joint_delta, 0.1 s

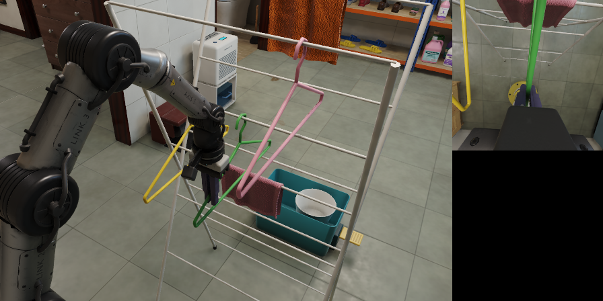R joints 3 21 16 99 0 39 -3, 442 -19 895, 8 0 -100, 0 -100 0, 7. Camera -97 -366 1498, 70 41 -58, 52 -86 3

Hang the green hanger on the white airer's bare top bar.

R501491496501503505497494
